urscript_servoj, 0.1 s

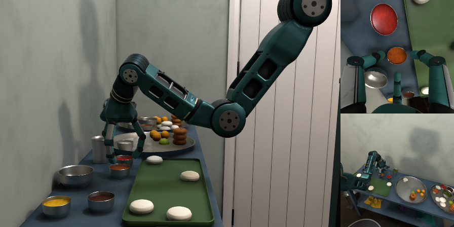R joints -9 28 97 -31 -97 -140, 553 22 66, 0 0 -100, -74 68 0, 65, tips 0 -41 152, 36 21 153, -35 20 153. Torso joints 602. Base. Camera 343 953 323, 8 -99 -15, -100 -8 1
servoj([-0.1647, 0.4957, 1.6956, -0.5338, -1.6949, -2.4403])
rq_move(142)
set_thumb([0.000, -0.041, 0.152])
set_index([0.036, 0.021, 0.153])
set_middle([-0.035, 0.020, 0.153])
set_torso([0.602])
set_base([0.000, 0.000, 0.0000])

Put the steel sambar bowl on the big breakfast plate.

servoj([-0.1650, 0.4812, 1.6749, -0.5319, -1.6646, -2.4221])
set_base([0.000, 0.000, -0.0001])
